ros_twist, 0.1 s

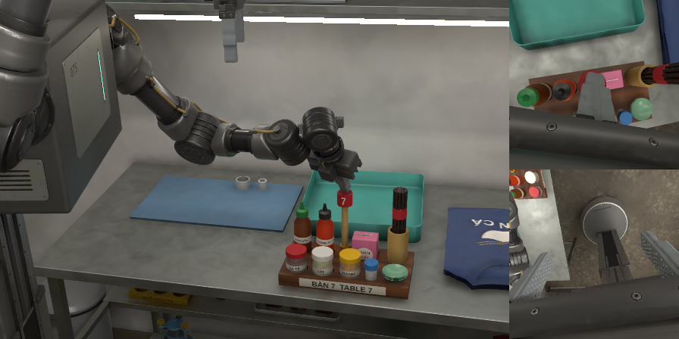R 385 33 657, 0 0 -100, 0 -100 0, 110. L 581 393 210, 27 42 -86, 85 -53 0, 0. Base. Camera 531 -1203 1004, -9 90 -42, 100 8 -5

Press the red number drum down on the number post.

right_twist: {linear: {x: 0.000, y: 0.000, z: 0.000}, angular: {x: 0.00, y: 0.00, z: 0.00}}
right_gripper: {position: 0.110}
left_twist: {linear: {x: -0.011, y: 0.006, z: 0.070}, angular: {x: 0.00, y: -0.01, z: -0.05}}
left_gripper: {position: 0.000}
cmd_vel: {linear: {x: 0.000, y: 0.000}, angular: {z: 0.00}}
